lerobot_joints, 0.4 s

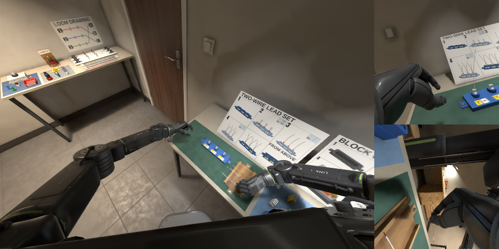R joints 16 80 -72 103 -30 51 -2, 250 -263 64, 38 58 -72, -69 69 19, 0, tips 12 35 105, 14 46 106, 6 37 61, -8 34 54, -18 33 49. L joints 54 15 -90 54 -6 26 93, 561 -76 94, -7 -68 -73, -65 58 -48, 8, tips 13 -24 105, 13 -54 105, 5 -37 62, -8 -34 55, -18 -33 50. Torso joints 830. Base. Camera 129 -10 695, 63 -7 -77, -11 -99 0
{"right_j1.pos": 15.7, "right_j2.pos": 80.1, "right_j3.pos": -72.4, "right_j4.pos": 102.7, "right_j5.pos": -30.4, "right_j6.pos": 51.1, "right_j7.pos": -2.0, "right_grip.pos": 0, "right_thumb_x.pos": 12.3, "right_thumb_y.pos": 34.6, "right_thumb_z.pos": 104.7, "right_index_x.pos": 13.6, "right_index_y.pos": 45.6, "right_index_z.pos": 105.6, "right_middle_x.pos": 5.5, "right_middle_y.pos": 36.8, "right_middle_z.pos": 61.0, "right_ring_x.pos": -8.2, "right_ring_y.pos": 34.1, "right_ring_z.pos": 54.3, "right_little_x.pos": -18.3, "right_little_y.pos": 32.8, "right_little_z.pos": 49.2, "left_j1.pos": 54.3, "left_j2.pos": 15.5, "left_j3.pos": -89.5, "left_j4.pos": 53.6, "left_j5.pos": -5.9, "left_j6.pos": 25.9, "left_j7.pos": 92.5, "left_grip.pos": 10, "left_thumb_x.pos": 12.6, "left_thumb_y.pos": -24.2, "left_thumb_z.pos": 104.8, "left_index_x.pos": 12.9, "left_index_y.pos": -53.5, "left_index_z.pos": 105.3, "left_middle_x.pos": 5.2, "left_middle_y.pos": -36.9, "left_middle_z.pos": 62.2, "left_ring_x.pos": -8.3, "left_ring_y.pos": -34.2, "left_ring_z.pos": 55.4, "left_little_x.pos": -17.8, "left_little_y.pos": -33.0, "left_little_z.pos": 50.0, "t1.pos": 830.5, "forward.pos": 0.0, "left.pos": 0.0, "turn_left.pos": 0.0}

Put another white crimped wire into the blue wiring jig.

{"right_j1.pos": 20.4, "right_j2.pos": 81.5, "right_j3.pos": -71.0, "right_j4.pos": 109.0, "right_j5.pos": -22.0, "right_j6.pos": 47.6, "right_j7.pos": 28.6, "right_grip.pos": 0, "right_thumb_x.pos": 12.5, "right_thumb_y.pos": 37.1, "right_thumb_z.pos": 104.1, "right_index_x.pos": 13.6, "right_index_y.pos": 43.0, "right_index_z.pos": 105.2, "right_middle_x.pos": 5.5, "right_middle_y.pos": 36.8, "right_middle_z.pos": 60.9, "right_ring_x.pos": -8.2, "right_ring_y.pos": 34.2, "right_ring_z.pos": 54.7, "right_little_x.pos": -18.1, "right_little_y.pos": 32.8, "right_little_z.pos": 49.1, "left_j1.pos": 54.3, "left_j2.pos": 15.5, "left_j3.pos": -89.5, "left_j4.pos": 53.6, "left_j5.pos": -5.9, "left_j6.pos": 25.9, "left_j7.pos": 92.5, "left_grip.pos": 11, "left_thumb_x.pos": 13.3, "left_thumb_y.pos": -24.4, "left_thumb_z.pos": 104.9, "left_index_x.pos": 12.7, "left_index_y.pos": -53.9, "left_index_z.pos": 105.3, "left_middle_x.pos": 5.0, "left_middle_y.pos": -36.4, "left_middle_z.pos": 61.3, "left_ring_x.pos": -8.3, "left_ring_y.pos": -34.2, "left_ring_z.pos": 55.4, "left_little_x.pos": -17.7, "left_little_y.pos": -33.1, "left_little_z.pos": 49.6, "t1.pos": 830.5, "forward.pos": 0.1, "left.pos": 0.0, "turn_left.pos": 0.0}
